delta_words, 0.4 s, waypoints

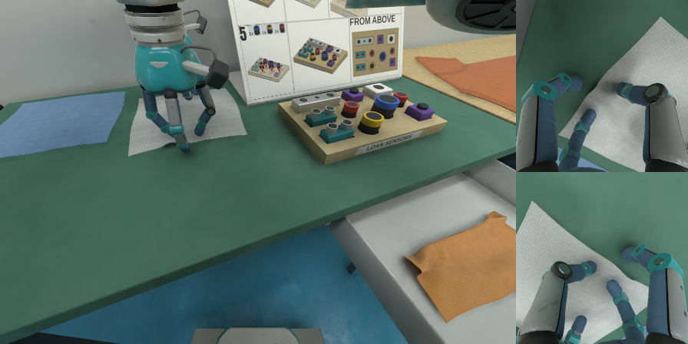R -118 187 278, -3 100 0, -98 -3 -18, 21, tips 0 -18 124, 40 0 123, 0 17 123, -97 0 108. L -169 187 428, -3 100 0, 98 3 17, 36, tips 0 30 123, 39 0 123, 0 -19 124, -94 0 110. Base. Head 0 46. Camera 981, 0 72 69, 100 0 0

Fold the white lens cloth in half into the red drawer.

R up 11 near 1 tipaway 2 close 1t500501500i500500500m500500500r498500498 L right 4 up 11 near 9 tipnear 1 tipright 2 close 1t500500500i500500500m500500500r500500500 B500500500 E500500
